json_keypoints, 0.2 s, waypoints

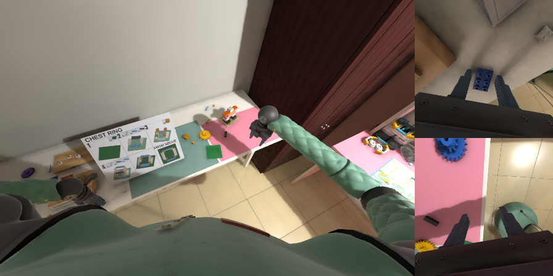R 643 -228 117, 0 0 -100, -70 -72 0, 60. L 263 578 17, 0 0 -100, -36 -93 0, 45. Base. Head 5 55. Camera 131 10 847, 57 5 -82, 9 -100 0
{"right": {"points": [643.1, -227.4, 236.6, 670.8, -199.3, 116.4, 615.4, -256.4, 116.7]}, "left": {"points": [263.1, 577.6, 137.0, 251.2, 547.2, 17.0, 274.5, 608.1, 17.0]}, "base": [0.0, 0.0, 0.000], "head": [0.087, 0.961]}

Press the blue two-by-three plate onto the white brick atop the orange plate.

{"right": {"points": [641.9, -227.9, 237.1, 669.9, -199.8, 117.1, 614.4, -256.9, 117.2]}, "left": {"points": [262.3, 577.5, 132.5, 257.3, 565.6, 12.5, 266.3, 589.2, 12.5]}, "base": [0.1, -0.1, 0.000]}
